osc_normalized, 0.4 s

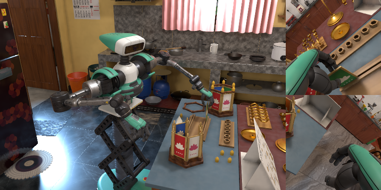R 397 -400 331, 0 0 -100, 96 26 0, 34, tips 15 22 124, 24 71 125, 6 71 125, -10 40 66, -21 39 60. L 443 466 158, 4 0 -100, -99 -16 -4, 24, tips 15 -27 124, 23 -66 125, 7 -66 125, -10 -40 66, -22 -39 59. Base. Camera 1003 -1281 1031, -50 76 -40, 84 54 -2

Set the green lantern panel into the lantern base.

[0.000, 0.000, 0.000, 0.000, 0.000, 0.000, 0.28, 0.000, 0.000, 0.000, 0.000, 0.000, 0.000, 0.000, 0.000, 0.000, 0.000, 0.000, 0.000, 0.000, 0.000, 0.000, 0.000, 0.000, 0.000, 0.000, 0.000, 0.000, 0.73, 0.000, -0.048, 0.000, -0.011, 0.021, 0.000, -0.011, 0.032, -0.004, 0.000, 0.000, 0.000, 0.000, 0.000, 0.000, 0.000, 0.000, 0.000]
